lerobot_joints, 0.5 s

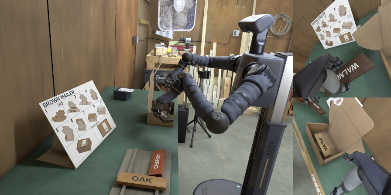R joints 71 63 -66 121 74 -71 22, 480 -208 173, -8 -6 -99, 82 56 -10, 96, tips 15 -12 123, 21 106 124, 4 106 125, -13 107 121, -28 104 102. L joints 48 43 -48 121 29 -109 77, 514 231 133, 0 0 -100, -87 -49 0, 48, tips 14 -15 124, 21 -78 125, 4 -78 125, -13 -78 122, -28 -88 110. Torso joints 692. Base. Camera 417 1315 579, 16 -94 -31, -98 -19 6
{"right_j1.pos": 70.9, "right_j2.pos": 62.6, "right_j3.pos": -66.2, "right_j4.pos": 120.8, "right_j5.pos": 74.3, "right_j6.pos": -71.2, "right_j7.pos": 22.4, "right_grip.pos": 100, "right_thumb_x.pos": 15.3, "right_thumb_y.pos": -12.4, "right_thumb_z.pos": 122.9, "right_index_x.pos": 21.2, "right_index_y.pos": 105.9, "right_index_z.pos": 124.2, "right_middle_x.pos": 4.2, "right_middle_y.pos": 106.1, "right_middle_z.pos": 125.4, "right_ring_x.pos": -12.6, "right_ring_y.pos": 106.6, "right_ring_z.pos": 121.4, "right_little_x.pos": -28.0, "right_little_y.pos": 104.4, "right_little_z.pos": 102.2, "left_j1.pos": 47.6, "left_j2.pos": 43.2, "left_j3.pos": -47.7, "left_j4.pos": 121.3, "left_j5.pos": 28.7, "left_j6.pos": -109.0, "left_j7.pos": 76.9, "left_grip.pos": 50, "left_thumb_x.pos": 14.0, "left_thumb_y.pos": -14.8, "left_thumb_z.pos": 124.3, "left_index_x.pos": 21.0, "left_index_y.pos": -77.6, "left_index_z.pos": 125.5, "left_middle_x.pos": 4.0, "left_middle_y.pos": -77.8, "left_middle_z.pos": 125.3, "left_ring_x.pos": -12.8, "left_ring_y.pos": -77.8, "left_ring_z.pos": 121.5, "left_little_x.pos": -27.6, "left_little_y.pos": -87.7, "left_little_z.pos": 109.7, "t1.pos": 692.5, "forward.pos": 0.0, "left.pos": 0.0, "turn_left.pos": 0.0}

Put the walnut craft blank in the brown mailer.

{"right_j1.pos": 70.8, "right_j2.pos": 62.7, "right_j3.pos": -66.2, "right_j4.pos": 120.9, "right_j5.pos": 74.3, "right_j6.pos": -71.1, "right_j7.pos": 22.5, "right_grip.pos": 100, "right_thumb_x.pos": 15.3, "right_thumb_y.pos": -12.6, "right_thumb_z.pos": 123.3, "right_index_x.pos": 21.4, "right_index_y.pos": 106.0, "right_index_z.pos": 124.6, "right_middle_x.pos": 4.3, "right_middle_y.pos": 106.3, "right_middle_z.pos": 125.4, "right_ring_x.pos": -12.5, "right_ring_y.pos": 106.8, "right_ring_z.pos": 121.3, "right_little_x.pos": -28.5, "right_little_y.pos": 104.7, "right_little_z.pos": 102.2, "left_j1.pos": 53.8, "left_j2.pos": 27.2, "left_j3.pos": -57.1, "left_j4.pos": 115.7, "left_j5.pos": 25.7, "left_j6.pos": -108.9, "left_j7.pos": 74.3, "left_grip.pos": 35, "left_thumb_x.pos": 16.0, "left_thumb_y.pos": -49.8, "left_thumb_z.pos": 114.3, "left_index_x.pos": 20.0, "left_index_y.pos": -58.0, "left_index_z.pos": 121.5, "left_middle_x.pos": 3.9, "left_middle_y.pos": -66.0, "left_middle_z.pos": 122.4, "left_ring_x.pos": -11.9, "left_ring_y.pos": -72.5, "left_ring_z.pos": 121.0, "left_little_x.pos": -27.6, "left_little_y.pos": -88.8, "left_little_z.pos": 109.7, "t1.pos": 692.5, "forward.pos": 0.0, "left.pos": 0.0, "turn_left.pos": 0.0}
